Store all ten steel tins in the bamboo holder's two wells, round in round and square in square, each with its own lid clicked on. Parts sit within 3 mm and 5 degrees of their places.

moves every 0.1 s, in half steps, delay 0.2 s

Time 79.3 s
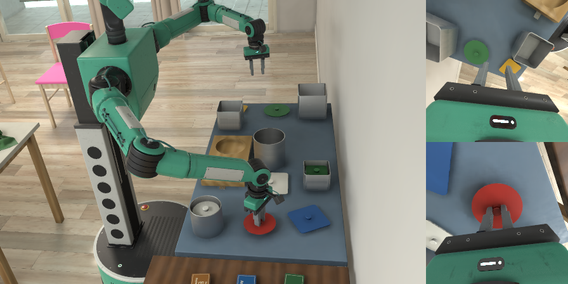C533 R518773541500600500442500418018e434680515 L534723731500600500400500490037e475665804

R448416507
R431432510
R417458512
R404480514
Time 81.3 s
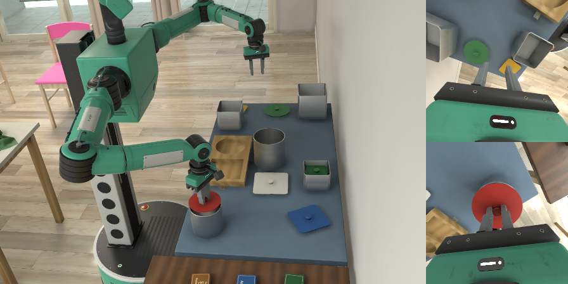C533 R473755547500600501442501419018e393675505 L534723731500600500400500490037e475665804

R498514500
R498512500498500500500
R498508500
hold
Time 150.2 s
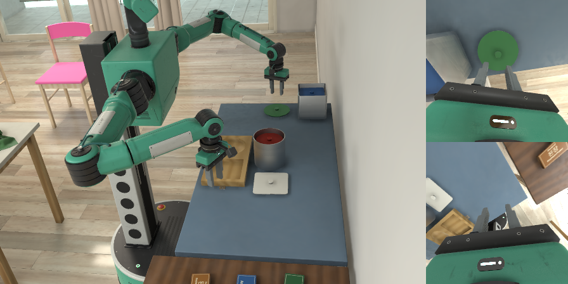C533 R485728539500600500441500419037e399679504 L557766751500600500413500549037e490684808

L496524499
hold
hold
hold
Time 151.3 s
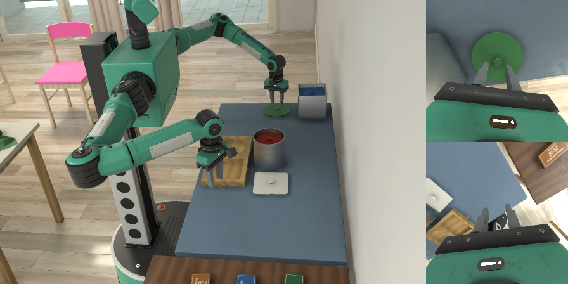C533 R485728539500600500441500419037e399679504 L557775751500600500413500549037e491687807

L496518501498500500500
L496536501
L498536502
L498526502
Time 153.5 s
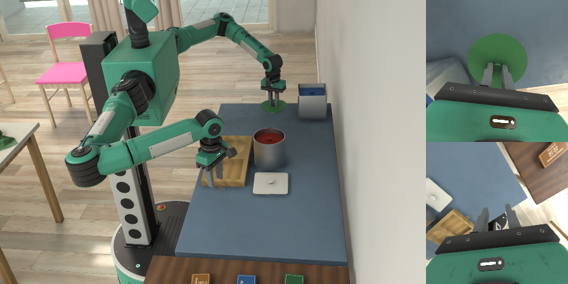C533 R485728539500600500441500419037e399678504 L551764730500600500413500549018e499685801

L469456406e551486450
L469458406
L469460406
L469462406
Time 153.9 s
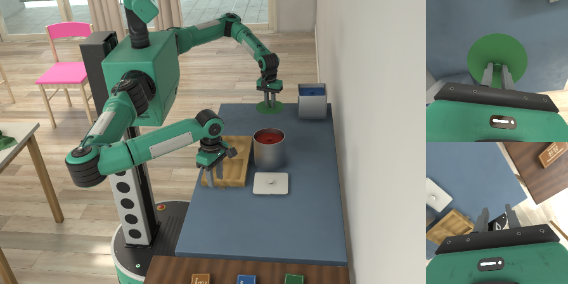C533 R485728539500600500441500419037e399678504 L545755709500600500413500549018e509682791

L471462404
L469464404e551482421
Re504500499 L469466404
L469466404
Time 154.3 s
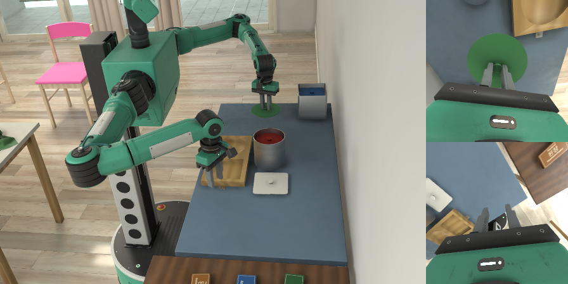C533 R485728539500600500441500419037e399679504 L538747687500600500413500549018e520680775

L469468404
L467476403
L469478402
L469488404
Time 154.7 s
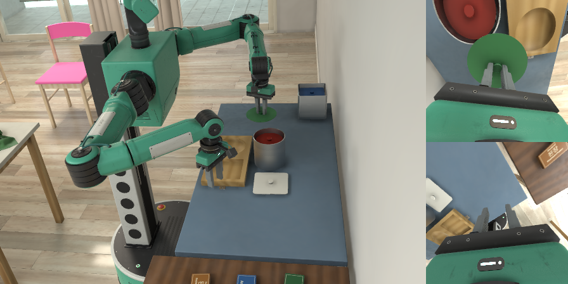C533 R485728538500600500441500419037e398678504 L532740666500600500413500549018e529677756

L472500412
L479516440
L489526468
L495518491
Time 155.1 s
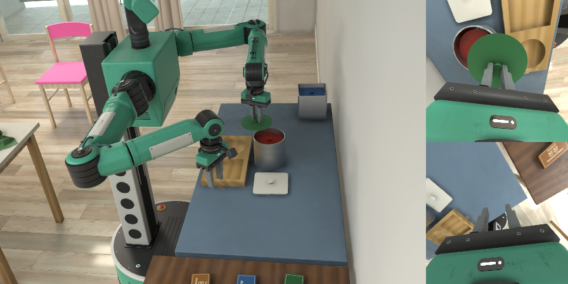C533 R485728538500600500441500419037e399678504 L526739645500600500413500549018e533678737

L498504500
hold
L498498502
L502498502
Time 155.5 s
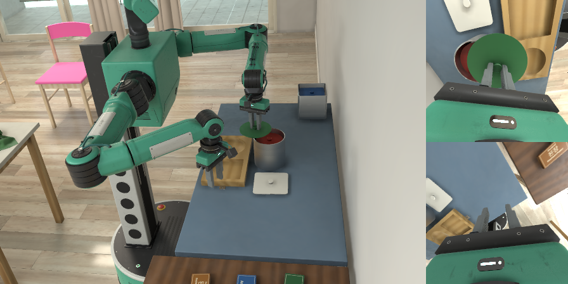C533 R485728539500600500441500419037e399678504 L525743643500600500413500549018e533680735

L512500502
L528500503
L546502502
L557508501500500498500
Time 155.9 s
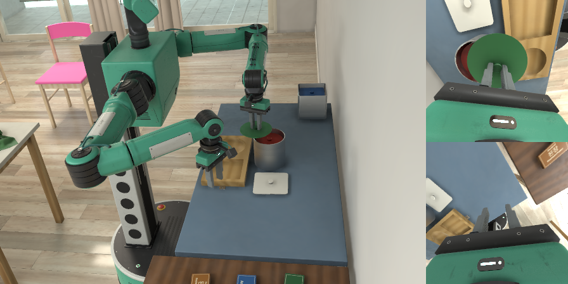C533 R485728538500600500441500419037e398678504 L527743642500600500413500549018e533680735

L546516502e500502498
L528520503
L512518502
L502518502
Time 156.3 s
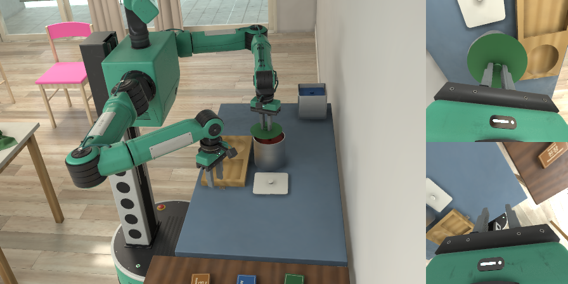C533 R485728538500600500441500419037e399678504 L538746642500600500413500549018e533681735

L500518502
L500516502
L498514502
L498512502
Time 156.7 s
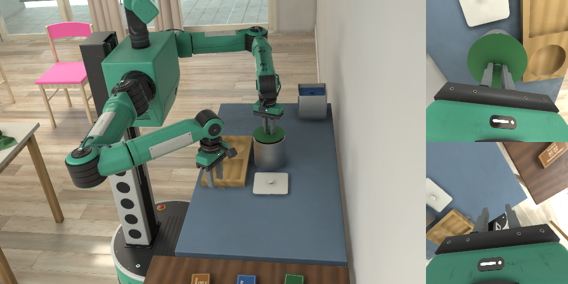C533 R485728538500600500441500419037e398678504 L539750642501600500413501549018e533683735

L498508502
hold
hold
L498518502
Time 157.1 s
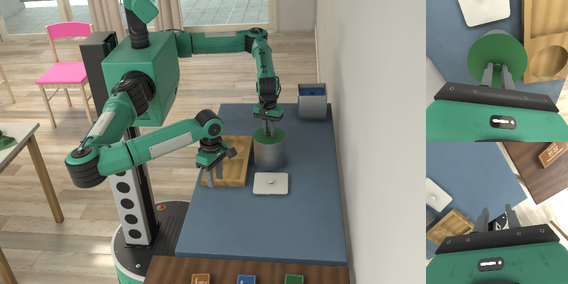C533 R485728538500600500441500419037e399678504 L539751642501600500413501549018e533684734

L498530502
L498538502
L498544502
hold
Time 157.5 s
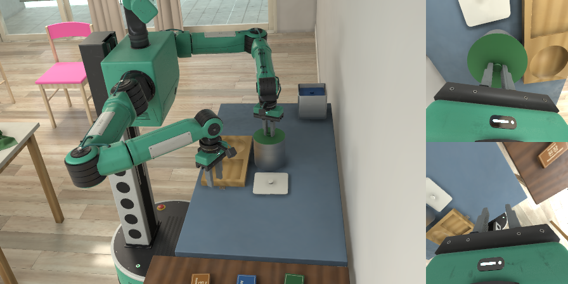C533 R484727539500600500441500419037e399678504 L539752642501600500413501549018e533685734

hold
L498524502
L495502503
L486464510e501474508
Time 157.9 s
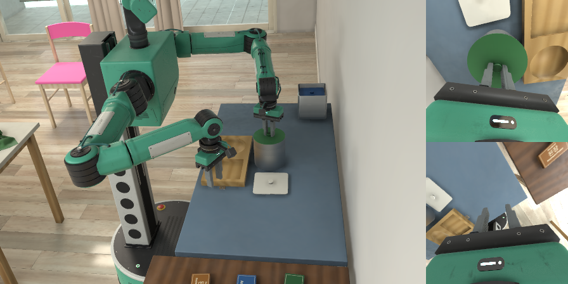C533 R485728539500600500441500419037e399678504 L539752642501600500413501549018e533685734

L475424518
L455404529
L434412542
L423444552
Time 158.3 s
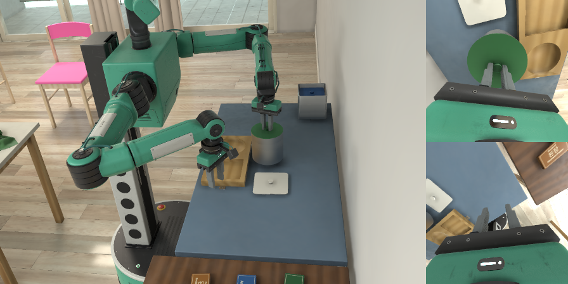C533 R485728538500600500441500419037e398678504 L534741645501600500413501549018e533678738

L418478555
L413502559e491502543
L413510559e491504543
L413512559e490506537
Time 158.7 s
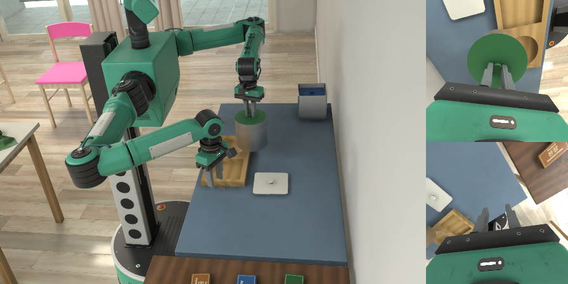C533 R485728538500600500441500419037e398678504 L517735657501600500413501549018e531675749

L418514555e491508531
L436510544e492508521
L457502529e495504515
L477500515e498502510
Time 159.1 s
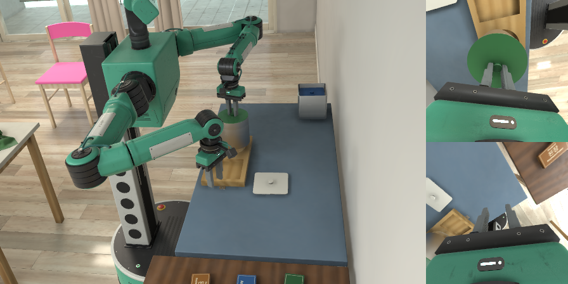C533 R485727538500600500441500419037e398678504 L500739668501600500413501549018e529677756

Le500502502
L498494502
hold
hold
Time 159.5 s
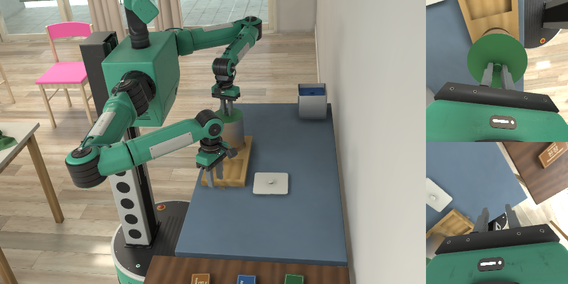C533 R485728538500600500441500419037e398678504 L497739670501600500413501549018e529678756

hold
hold
hold
L497496504
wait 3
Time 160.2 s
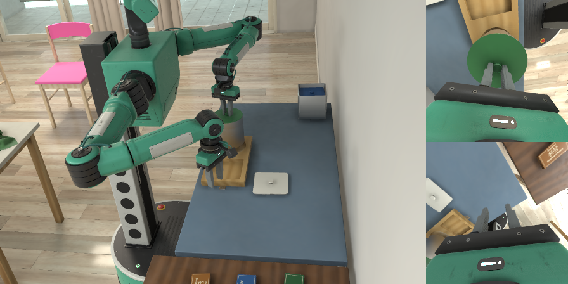C533 R485728538500600500441500419037e398678504 L497740670501600500413501549018e528678757

L500504498
L503514494498500500500
L503516496
L500510502
L497508504
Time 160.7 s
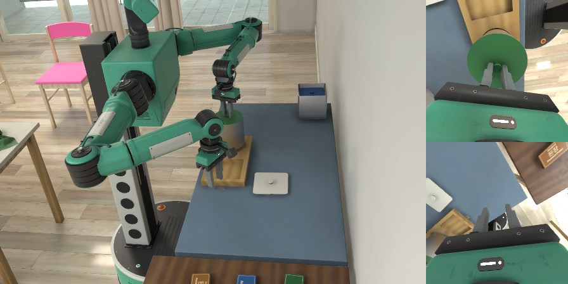C533 R485728538500600500441500419037e398678504 L498743669501600499413501549018e529680756

L496510501
L498510502
L498508502
L498508502
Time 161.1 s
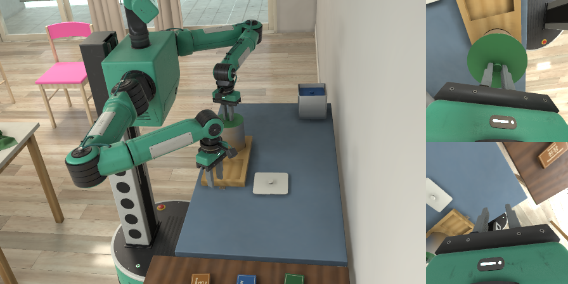C533 R485728538500600500441500419037e398678504 L498746669501600499413501549018e529683756

L498508502
hold
hold
hold
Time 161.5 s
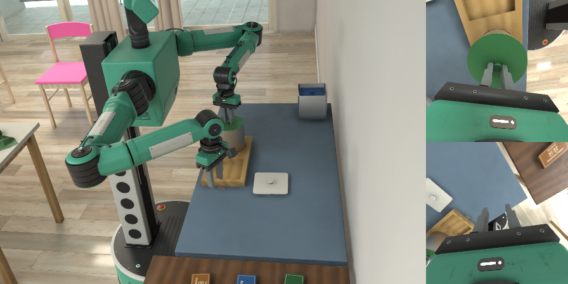C533 R485728538500600500441500419037e398678504 L498749669501600500413501549018e528684756

L498500502500500500519
hold
hold
hold
L500488502
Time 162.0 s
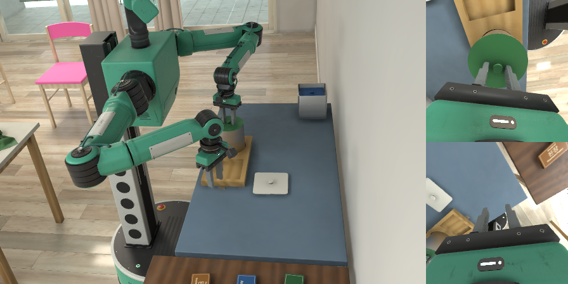C533 R485728538500600500441500419037e398678504 L498749669501600500413501549037e529684756

L502466498e502476498
L511450484e507460485
L523444459e512466463
L535458433e515478444
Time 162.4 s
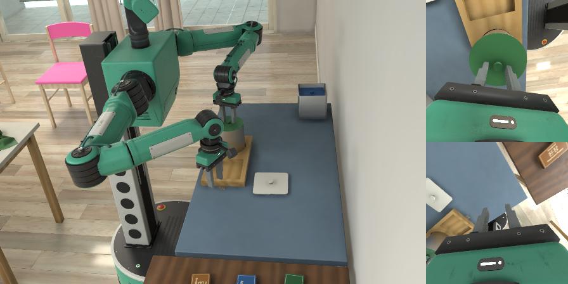C533 R485728539500600500441500419037e399678504 L499745668501600500413501549037e529679754

L546488416e516492426
L552512407
L554528407
L551538411
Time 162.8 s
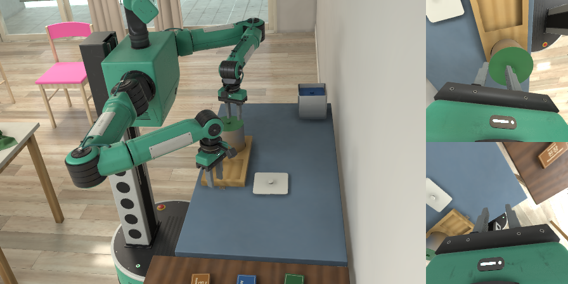C533 R485728538500600500441500419037e399678504 L507739652500600500413500549037e532677739

L549544413
L549548413
L548552415
L548556417
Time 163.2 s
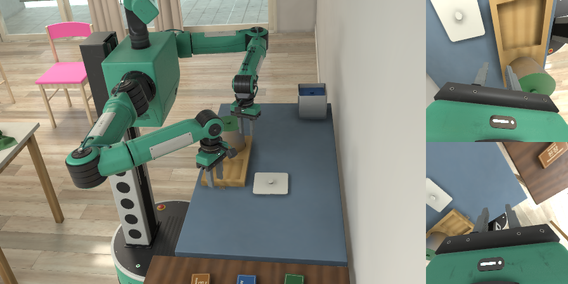C533 R485728538500600500441500419037e399678504 L519747632500600500413500549037e533684721

L548560419e485530418
L543566424
L540574431
L531572448
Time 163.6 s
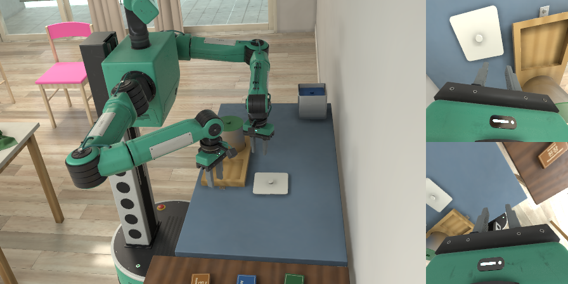C533 R485728538500600500441500419037e399678504 L529760614500600500413500549037e530691704

L517560472
L508540489
hold
hold
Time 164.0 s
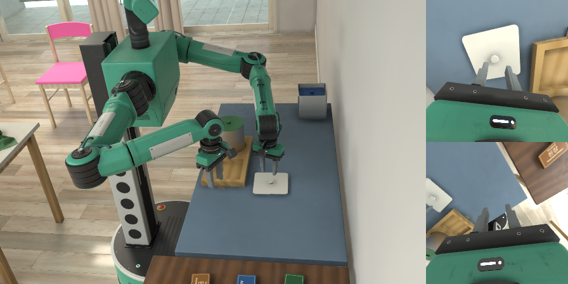C533 R485728538500600500441500419037e399678504 L535774604500600500413500549037e526699694

hold
hold
L502520502
L504538503
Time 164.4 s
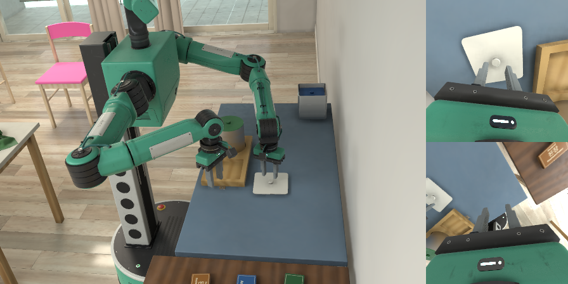C533 R485728538500600500441500419037e399678504 L535775604501600500413501549037e526699694

L502536502
L500524502
L498512502
hold
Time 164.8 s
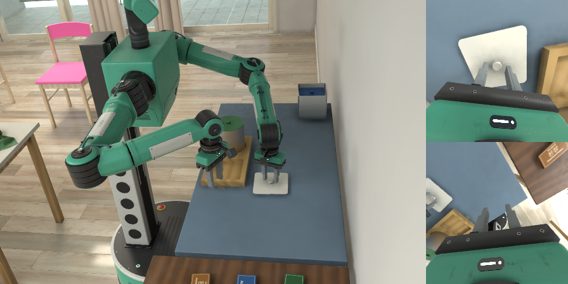C533 R485728538500600500441500419037e399678504 L536782604501600500413500549037e524703694

hold
hold
hold
L500498502500500500463
hold
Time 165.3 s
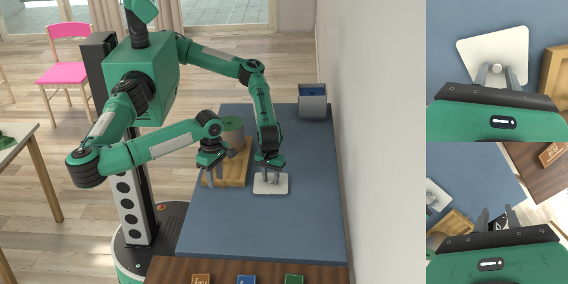C533 R485728538500600500441500419037e399678504 L536783604501600500413500549037e524704693

hold
L498498502
L499488506
L504470515e510478514
L512452536e519470535
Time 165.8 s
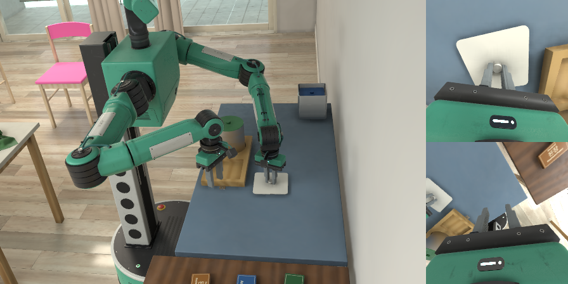C533 R485728538500600500441500419037e399678504 L536783604500600500413500549018e524703694

L522444564e526464565
L530444586e527464581
L533448595e522470587
L535454597e517470592
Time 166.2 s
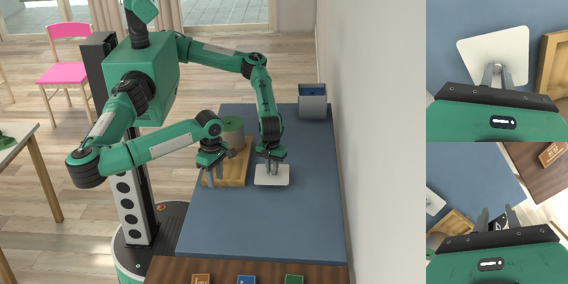C533 R485728538500600500441500419037e399678504 L540773614501600500413501549018e530695707

L534458599e512474589
L534462601e506478590
L536464601e500478587
L536468601e496478586
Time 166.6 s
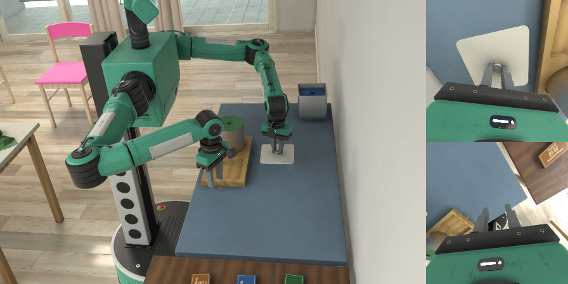C533 R485728538500600500441500419037e398678504 L547763635501600500413501549018e533689728

L536466599e492476584
L536468599e486482583
Re504498499 L536468601e483480580
L536470603e479482580
